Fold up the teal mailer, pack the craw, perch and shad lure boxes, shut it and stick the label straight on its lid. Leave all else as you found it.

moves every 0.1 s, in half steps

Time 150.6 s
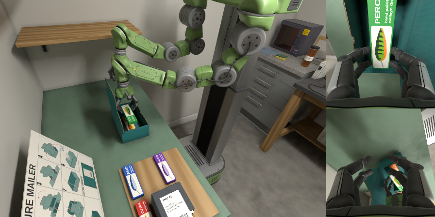C539 R443628475488599494599512493040t518472647i518528647m482528646r482472646e515598507 L456654438500600500410500457040t519528646i518472646m482472646r482529646e532602434

L501558496
L502566498
L502560500
L504546499
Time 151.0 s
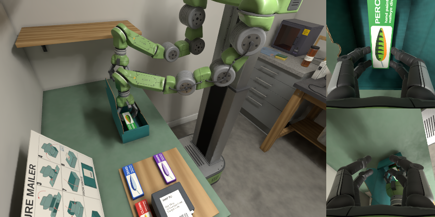C539 R443628475488599494599512493040t518472647i518528647m482528646r482472646e515598507 L456668437501600500409501458040t519528646i518472646m482472646r482529646e533607434

L504526499t500495499i500506499m500506499r500493498
L504510499t500501500i500501500m500501500r500499500
Li500499500m500499500r500501500
Lt500502500i500499500m500499500r500501500
Lt500502500i500498500m500498500r500502500
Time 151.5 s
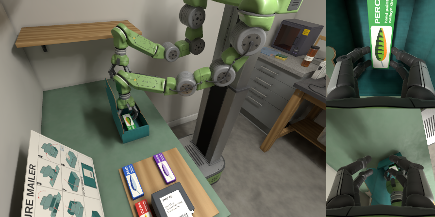C539 R443628475488599494599512493040t518472647i518528647m482528646r482472646e515598507 L456670437500600500409500458045t519531646i518470646m482470646r482531646e533608434

Lt500502500i500498500m500498500r500502500
Lt500502500i500497500m500497500r500503500
L502498500m500497500
Lt500502500i500498500
Li500498500m500498500
L502486500
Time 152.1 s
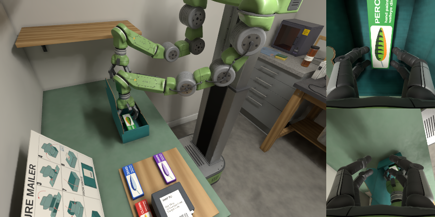C539 R443628475488599494599512493040t518472647i518528647m482528646r482472646e515598507 L456670437500600500409500458052t519534646i518466646m482466646r482534646e533608434

L502462500
L505438495
L512418488
L527422466
